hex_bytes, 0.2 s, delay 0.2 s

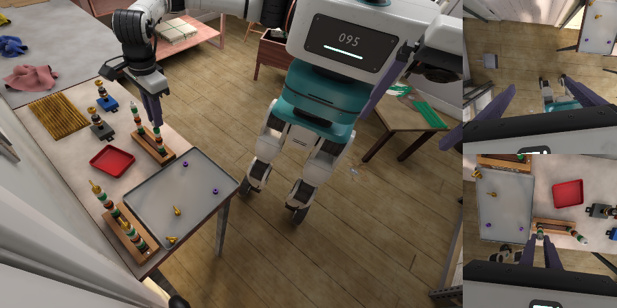R -185 485 488, 0 100 0, -72 0 70, 19. L 338 274 294, 0 100 0, -87 0 49, 128. Base. Camera 667, 6 79 61, 100 -8 0

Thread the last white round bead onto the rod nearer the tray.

800800800800800800C13800800800800800800000800800800
